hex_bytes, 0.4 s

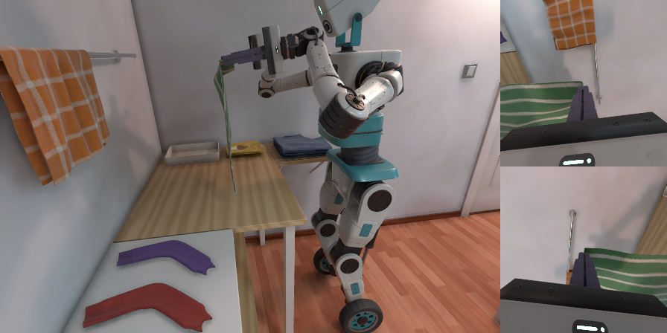R -103 13 1123, -95 13 -28, 13 99 2, 2. L -71 13 854, -99 14 5, -14 -99 -1, 2. Base. Camera 1322, -2 40 92, 100 6 0

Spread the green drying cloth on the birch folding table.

800800800800800800FFF800800800800800800FFF800800800
